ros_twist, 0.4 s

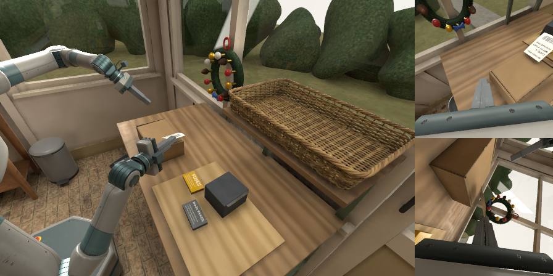R 667 -187 155, 85 51 -14, 1 26 96, 0. L 691 154 172, 59 -32 -74, -48 -88 0, 0. Base. Camera 427 -770 642, 46 64 -61, 83 -56 3

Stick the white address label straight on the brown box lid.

right_twist: {linear: {x: -0.035, y: 0.210, z: -0.013}, angular: {x: 0.00, y: 0.00, z: -0.06}}
right_gripper: {position: 0.000}
left_twist: {linear: {x: -0.014, y: -0.085, z: -0.028}, angular: {x: 0.00, y: 0.00, z: 0.00}}
left_gripper: {position: 0.000}
cmd_vel: {linear: {x: 0.000, y: 0.000}, angular: {z: 0.000}}
